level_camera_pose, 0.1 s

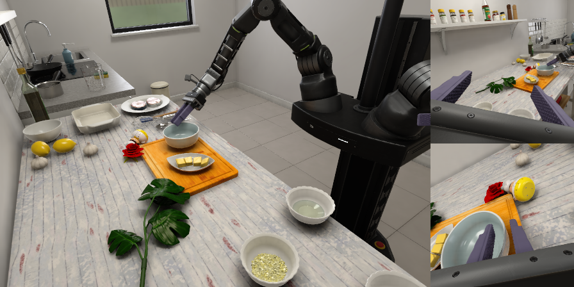R -186 446 963, -65 56 -52, -49 21 85, 30. L 409 224 433, -97 7 23, 23 39 89, 110. Camera 1394, -3 50 86, 100 5 0
R453612491435556448451521585030 L602556358403507523523539589110

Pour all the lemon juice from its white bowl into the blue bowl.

R460604491438556445447521582030 L602556358403507522523539589110
